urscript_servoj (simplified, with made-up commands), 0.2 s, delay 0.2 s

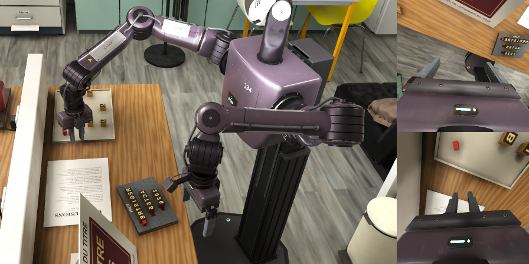R joints 104 37 -126 70 -67 20 25, 585 -313 887, 0 0 -100, -99 -15 0, 23. L joints 157 45 -147 102 -82 40 127, 457 332 1126, 0 0 -100, 0 -100 0, 110. Torso joints 716. Base. Camera 881 973 2029, -41 -65 -64, -89 45 10
right: servoj([1.8125, 0.6405, -2.2008, 1.2162, -1.1711, 0.3471, 0.4299])
right: rq_move(202)
left: servoj([2.7344, 0.7895, -2.5604, 1.7741, -1.4332, 0.6909, 2.2111])
left: rq_move(0)
set_torso([0.716])
set_base([0.000, 0.000, 0.0000])

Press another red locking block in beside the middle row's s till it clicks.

right: servoj([1.7441, 0.6421, -2.2304, 0.9135, -1.1954, 0.4441, 0.1195])
left: servoj([2.7360, 0.7885, -2.5605, 1.7729, -1.4351, 0.6924, 2.2094])
set_base([0.000, 0.000, 0.0003])
